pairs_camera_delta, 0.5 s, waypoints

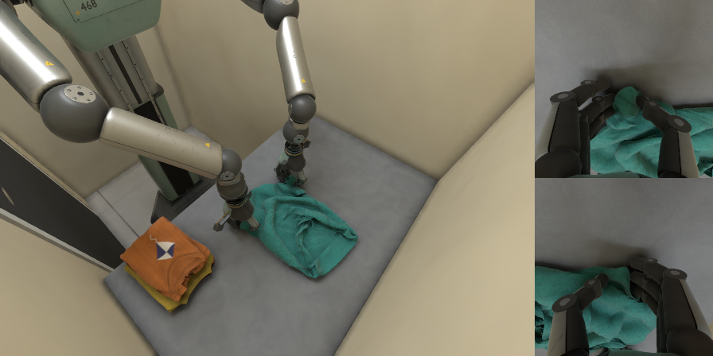R -78 147 833, 5 57 82, -83 -43 35, 31, tips 0 -32 145, 23 18 147, 0 17 147, -23 17 147. L 85 3 929, 1 60 80, 73 54 -42, 27, tips 0 27 145, 23 -29 146, 0 -18 147, -23 -19 147. Base. Camera 785, -2 -57 -82

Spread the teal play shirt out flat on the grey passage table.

R: position x=-2 y=+2 z=+4 rotation rx=+0.3 ry=-0.6 rz=+0.1 grip=-9 thumb thumb_x=+0 thumb_y=+1 thumb_z=+0 index index_x=+0 index_y=-9 index_z=+0 middle middle_x=+0 middle_y=-9 middle_z=+0 ring ring_x=+0 ring_y=-9 ring_z=+0 | L: position x=+0 y=+1 z=+3 rotation rx=-0.5 ry=+0.4 rz=-0.2 grip=-11 thumb thumb_x=+0 thumb_y=-1 thumb_z=+0 index index_x=+0 index_y=+7 index_z=+0 middle middle_x=+0 middle_y=+10 middle_z=+0 ring ring_x=+0 ring_y=+9 ring_z=+0 | base forward=+0 left=+0 turn_left=+0.0
